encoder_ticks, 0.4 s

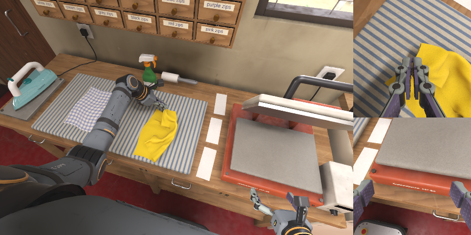R joints -60 40 134 -16 -22 -133, 324 -238 969, 77 17 -61, 19 -98 -4, 106. L joints 21 15 68 45 -73 116, 601 227 920, 34 -47 -82, -80 -59 0, 2. Torso joints 867. Camera 120 20 1589, 54 16 -83, 29 -96 0
1362,2504,3575,1864,1800,536,106,2291,2222,2827,2565,1214,3372,2,867

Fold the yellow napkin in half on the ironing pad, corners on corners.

1362,2505,3575,1862,1800,539,106,2389,2228,2586,2593,1316,3265,5,867
